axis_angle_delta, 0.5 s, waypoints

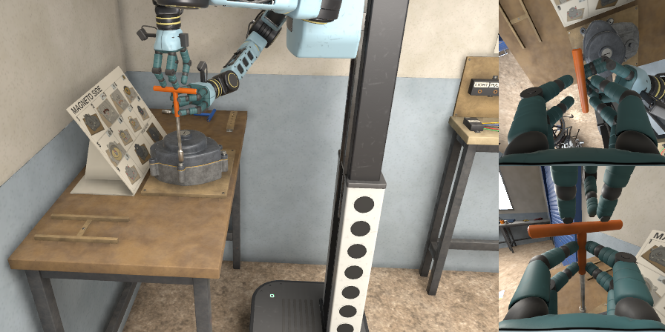R 411 65 1109, 47 88 0, 88 -47 0, 7, tips 19 -11 130, 19 12 131, -19 12 131, -19 -11 131. L 417 72 1177, -1 -1 -100, -31 -95 1, 23, tips 19 20 131, 19 -20 131, -19 -20 131, -19 20 131. Base. Camera 155 1162 1520, 5 -88 -47, -100 -6 0

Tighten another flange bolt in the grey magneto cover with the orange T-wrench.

right position: 0.0 0.0 1.3; rotation: 0.36 -0.92 0.13 0.1; gripper: 0.0; thumb: 0.0 1.3 -0.6; index: 0.0 -2.1 -1.1; middle: 0.0 -2.1 -1.1; ring: 0.0 2.1 -1.1
left position: 0.0 4.9 3.7; rotation: 0.00 0.00 1.00 48.4; gripper: 2.3; thumb: 0.0 0.0 0.0; index: 0.0 0.0 0.0; middle: 0.0 -0.1 0.0; ring: 0.0 0.0 0.0
base: 0.0 0.0 0.0
